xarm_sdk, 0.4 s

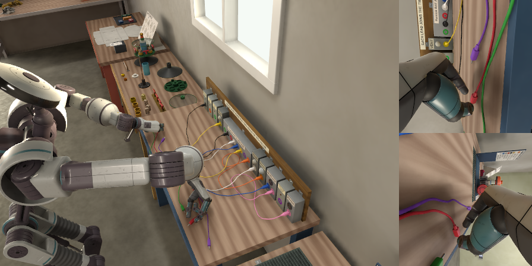R 596 -296 33, -64 -45 -62, 55 -83 3, 9, tips 22 37 153, 23 79 155, 9 55 93. L 618 417 31, 40 67 -63, -87 49 -3, 9, tips 21 -37 153, 23 -80 155, 9 -54 93. Base. Camera 375 -1187 1194, 24 76 -61, 93 -35 -7
right.set_servo_cartesian([596.0, -295.8, 32.6, 177.1, 51.3, 31.3])
right.set_gripper_position(66)
right.move_thumb(21.5, 37.2, 153.0)
right.move_index(23.2, 78.9, 155.0)
right.move_middle(8.9, 54.7, 93.1)
left.set_servo_cartesian([618.4, 416.6, 30.9, -177.4, 51.1, -117.6])
left.set_gripper_position(66)
left.move_thumb(21.4, -37.2, 153.0)
left.move_index(23.4, -79.6, 155.1)
left.move_middle(8.9, -53.9, 92.8)
base.move(0.0, 0.0, 0.0)

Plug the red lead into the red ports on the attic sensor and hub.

right.set_servo_cartesian([596.0, -296.3, 16.8, 177.1, 51.3, 31.3])
right.set_gripper_position(71)
right.move_thumb(21.5, 37.1, 153.0)
right.move_index(23.0, 79.0, 155.0)
right.move_middle(8.8, 54.7, 93.2)
left.set_servo_cartesian([618.7, 416.9, 15.3, -177.3, 51.0, -119.2])
left.set_gripper_position(64)
left.move_thumb(21.8, -37.4, 153.0)
left.move_index(23.3, -79.5, 155.1)
left.move_middle(8.9, -53.8, 92.4)
base.move(-0.1, 0.1, 0.0)
